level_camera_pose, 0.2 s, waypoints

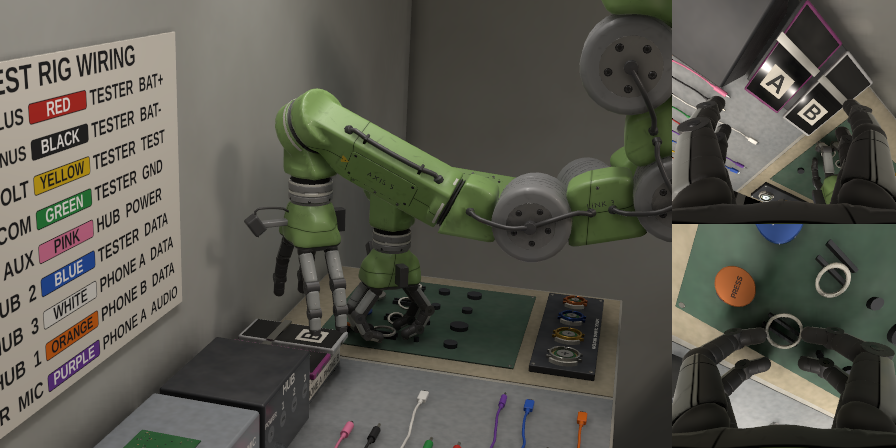R 95 600 1389, 0 100 0, 94 0 35, 33, tips 18 -24 131, 18 25 130, -18 23 131, -18 -23 131. L -27 479 1218, 0 100 1, -37 -1 93, 126, tips 18 74 147, 18 -74 147, -18 -74 147, -18 74 147. Base. Camera 1412, 1 29 96, 100 -2 0
R524650597500600500594500535033t500500500i500500500m500500500r500500500 L493620554500600501463499593126t500500500i500500500m500500500r500500500 B500500500

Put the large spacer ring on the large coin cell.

R524650597500600500594500535031t500500499i500496498m500497498r500503498
